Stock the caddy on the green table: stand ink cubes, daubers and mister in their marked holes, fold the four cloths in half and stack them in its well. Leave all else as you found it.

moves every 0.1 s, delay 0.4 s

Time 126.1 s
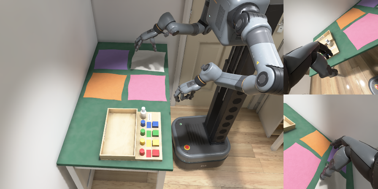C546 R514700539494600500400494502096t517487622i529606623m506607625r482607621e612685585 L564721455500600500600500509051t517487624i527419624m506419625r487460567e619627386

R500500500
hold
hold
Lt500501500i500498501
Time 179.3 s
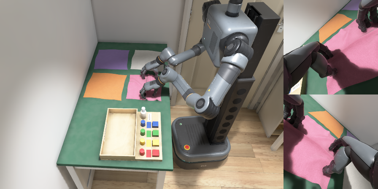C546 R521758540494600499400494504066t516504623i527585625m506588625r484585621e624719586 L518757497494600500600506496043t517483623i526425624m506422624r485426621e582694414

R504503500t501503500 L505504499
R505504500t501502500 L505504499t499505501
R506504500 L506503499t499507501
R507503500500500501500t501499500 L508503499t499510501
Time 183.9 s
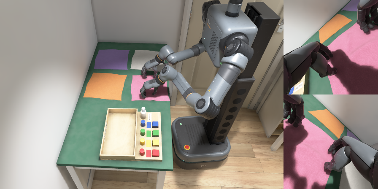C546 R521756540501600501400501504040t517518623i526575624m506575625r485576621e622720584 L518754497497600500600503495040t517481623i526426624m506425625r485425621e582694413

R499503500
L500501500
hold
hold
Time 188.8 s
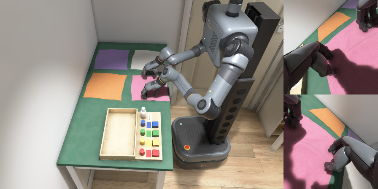C546 R522759540500600500400500505040t517518623i526574624m506575624r485574621e623720583 L520757497499600500600501496040t516482624i526425625m506425624r485426621e583696414

Rt499500501i500499500r500495500 L502503499t500499500m500503500r500505500
R501502500t499494503i500502502m500496501 Lt499504502i500502500r500505500
R501503500t499493503r500496500 L501503499t499506503
Rt499494502i500502501r500497500 L501504499t499506503i500500501r500502500
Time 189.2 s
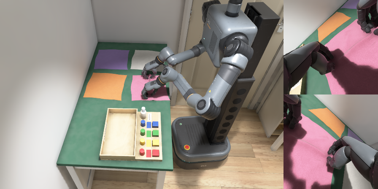C546 R521759540500600500400500505009t519540619i525562622m506571623r485569621e624720583 L520757497498600500600502496013t518462620i525434624m506431623r485431621e583696414

Rt499496501m500497500r500497500 Lt500505502m500501501r500502500
Rt500496501 Lr500502500
Rt500497501m500497500
Rt500496501i500503501m500498500r500501500 L501504499t500504500i500499500r500499500
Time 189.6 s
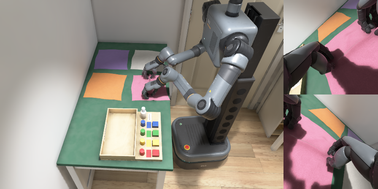C546 R521759540500600500400500505013t518535622i525562624m506568624r486563621e624720583 L520757497498600500600502496015t517465622i525435624m506433624r486437621e584696414

Rt500493501i500505501m500500501r499505500 Lt500507500i500497500m500498500r500495500
Rt500492502i501506501m500501501r499508500 Lt499508501i500495501r499492500
R501503500t499492501 L501503499m500497501
Rt499492501i500505500m500501500 L501503499t499507502i500495501
Rt499495501i500501500m500499500r500499500 L500503499500500499500t500503501i500498501m500499501r500502500
Rt499496501 Lt500504501m500501500r500502500
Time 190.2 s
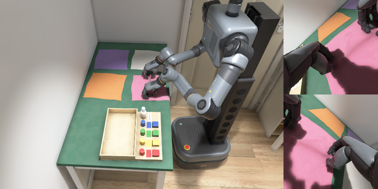C546 R521759540500600500400500505017t517532622i525564624m506568624r486563621e623720583 L520757497498600500600502496018t517469622i525436624m506433624r486437621e584696414

Rt500501500i500499500r500494500
R501503500t500507499i500496500m500498500 L501504499t500505501i500498500
Rt501512497i499493499m500497499 Lt500501500i500501500m500502500r500502500
Rt502520494i499489497m500494498 Lt500496499i500503499r501506500
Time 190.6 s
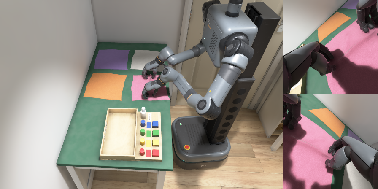C546 R521759540500600500400500505024t517528623i526569624m506568624r485569621e623720583 L520757497498600500600502496022t517471623i525433624m506432624r485431621e584696414

Rt502518494i499490497m500492498r500498500 L501503499t501489497i499507498m500503499
Rt501509497i500494498m500494499 Lt501483495i499510497m500504498
Rt500501500i500498500r500498500 L501503500t501487496
R501503500t500498501i500499500m500498500r500498500 Lt501494498r500501500
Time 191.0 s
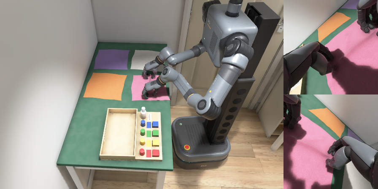C546 R521759540500600500400500505017t517533622i525565624m506568624r486563621e623720583 L520757497499600500600501496022t517472623i525434624m506433624r486433621e584696414

Rt499495502i500500501m500499500r500498500 L501502500t500501501i500500501m500502500r500501500
Rt499494503i500501501m500499501 L501503500t500504502i500498501
Rt499493503i500502501r500499500 Lt499505502i500498501m500502501r500502500
Rr500498500 Lt499505502i500497501
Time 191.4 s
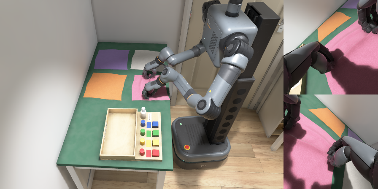C546 R521759540500600500400500505001t518544619i525560623m506564623r486561621e623720583 L520757497499600500600501496003t518458619i524443622m506435623r486439621e584696414

Rt500497501 Lt499505502i500497502m500501501
Rt500497501 Lt500505502i500497502r500501500
Lt500504501i500497501r500501500
Rt500496501i500502501 Lr500502500
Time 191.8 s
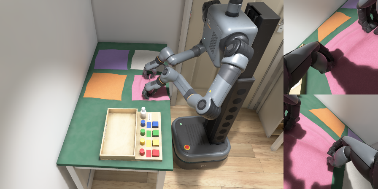C546 R521759540500600500400500505007t517538622i525560624m506563624r486560621e624720583 L520757497498600500600502496005t518460621i524443622m506436623r486440621e584696414

hold
L500500500500500500500
Rr500499500 L500499500t500503501i500497501r500498500
L500498500500500499500t500505501i500495501m500499500r499493500
L500496500t500506501i500495501m500498501r499491500
L499495500t500506501i500495501m500497501r499492500
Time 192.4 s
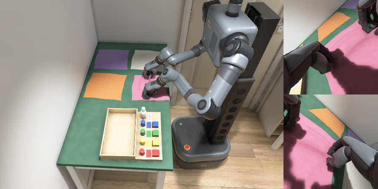C546 R521759540500600500400500505008t517537622i525560624m506563624r486558621e623720583 L520757497498600500600502496011t517465622i525441623m506436624r487443621e584696414

L499496500t500507500i501494500m500495500r499493500
Lt500503500i500497500m500498500r500497500
Lt500506500i501493500m500494500r499494500
L500500500t500505500m500494500r500495500
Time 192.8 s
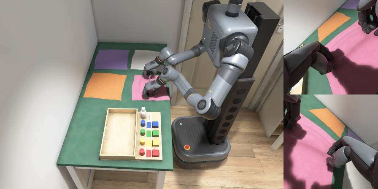C546 R521759540500600500400500505008t517536623i525560624m506563624r487557621e624720583 L521756497499600500600501496019t517471623i525436625m506435625r486436621e584696413

Lm500495500
Lr500498500
hold
Lt500503500i500498500m500498500r500498500
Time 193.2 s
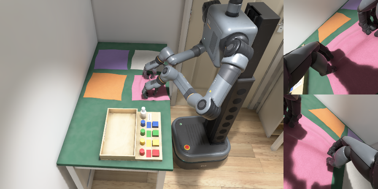C546 R521759540500600500400500505009t517536623i525560624m506563624r487557621e624720583 L520755497499600500600501496031t517477624i526429625m506429625r485429621e583695413

Lt500504500i500497500m500497500r500497500
hold
hold
hold
hold
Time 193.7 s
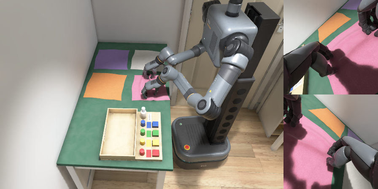C546 R521759540500600500400500505009t517536623i525560624m506563624r487557621e624720583 L520755497499600500600501496039t517481623i526425625m506425625r485425621e583695413

Rt500499500i500501500m500499500
R501503500t500504499i500499500m500497500
Rt501509497i500496498m500496499
Rt501513496i500494498m500495499
Rt502514494i499492497m500494498
R502502500t503523489i499487495m500491497
R501502500t503524488i499486494m500490496
R500502500i499486494m500492497r500499500
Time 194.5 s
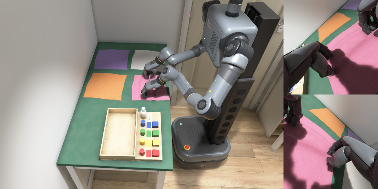C546 R521759540500600500400500505005t517540622i525559624m506563624r487557621e623720583 L520755497499600500600501496044t517483623i526423625m506423625r485423621e583695413

Rt504521489i499485494
R500502500t504521489m500493498
Rr500499500
Rt504522489i499484494r500498500
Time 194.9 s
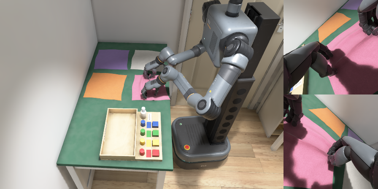C546 R522759540500600500400500505000t517545620i524558623m506558623r487557621e624720583 L520755497499600500600501496044t517483623i526423625m506423625r485423621e583695413

Rm500492497
hold
Rt504523488i499483493r500499500
hold
Rm500491497
hold
Rt504524487r500499500
R500500500m500491496
Ri499483493
hold
R500499500
R500496500
R500494500t505525487
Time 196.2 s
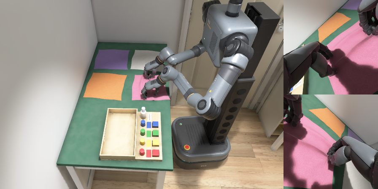C546 R522759540500600500400500505000t517545620i524557624m506557624r487553621e624720583 L520755497499600500600501496044t517483623i526423625m506423625r485423621e583695413

R500493500i499483492
R500493500500499500500
R500492500i499482492r500499500
R500493500
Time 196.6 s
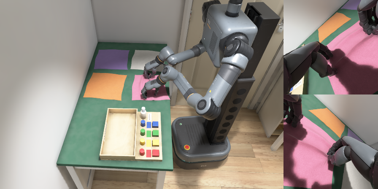C546 R522758540501600500400501505000t516545620i524557624m506557624r487553621e623720583 L520755497499600500600501496044t517483623i526423625m506423625r485423621e583695413

R500495500
R500497500
R500497500
hold
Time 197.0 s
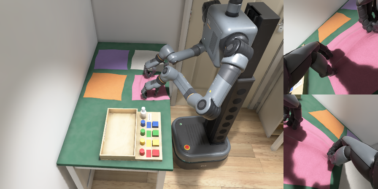C546 R522754540501600500400501504000t517546621i524557624m506557624r487552621e623720583 L520755497499600500600501496044t517483623i526423625m506423625r485423621e583695413

hold
hold
hold
Lt500498500i500501500m500501500r500501500
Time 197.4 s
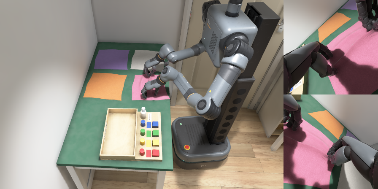C546 R522753540501600500400501504000t517546621i524557624m506557624r487552621e623720583 L520755497499600500600501496044t517483623i526423625m506423625r485423621e583695413

L499501500500499500500t500499500
L498501501t500497500i500503500m500503500r500502500
L498501501500499500500t500496500m500501500r500502500
L498501500500498500500t500498500i500503500m500502500
L498501500t500497500i500503500r500502500
L498501500500499501500t500492499i500506499m500504499r500503500
L499501501500499501500t500499500i500502500m500501500r500504500
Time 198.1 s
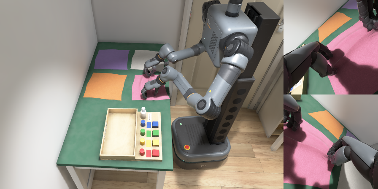C546 R522753540501600500400501504000t517546621i524557624m506557624r487552621e623720583 L520756497499600500600501497041t517482623i526425625m506424625r485424621e583696414

L499502501500499500500t500495499i500504499m500502499r501507500
L499501500500499500500t500502500i500498500m500501500r500501500
L499500500500499500500
Lt500503501r500497500
